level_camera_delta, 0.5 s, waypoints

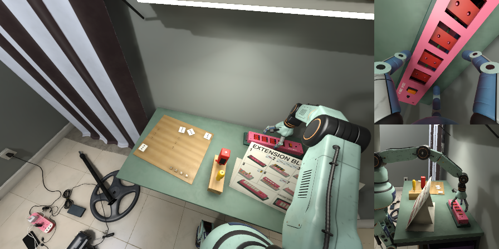R 569 740 451, -1 100 0, 28 0 96, 111, tips 0 -64 146, 55 32 146, -55 31 146. Base. Camera 803, 0 79 61, 100 0 0

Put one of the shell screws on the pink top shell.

R500470499500499500499t500500500i500500500m500500500 B500500500
